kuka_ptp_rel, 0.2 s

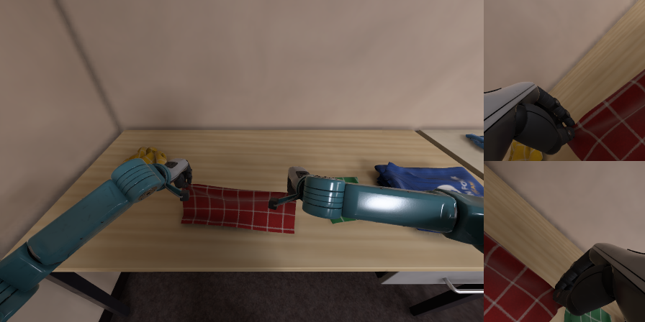R joints 77 41 -86 121 21 -87 87, 529 -149 912, 23 -2 -97, 97 -10 23, 0, tips 15 43 122, 18 56 125, 4 56 124. L joints 46 37 -43 115 20 -76 45, 565 177 911, 23 -3 -97, -97 10 -23, 0, tips 15 -45 121, 22 -57 125, 4 -55 123. Torso joints 276. Base. Head 0 40. Camera 166 0 1341, 77 0 -64, 0 -100 0

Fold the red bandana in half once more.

R: PTP_REL {A1 -0.48, A2 0.70, A3 0.01, A4 5.12, A5 -1.89, A6 -4.01, A7 1.57}
L: PTP_REL {A1 -1.99, A2 2.05, A3 0.83, A4 5.72, A5 -1.16, A6 -1.97, A7 1.76}
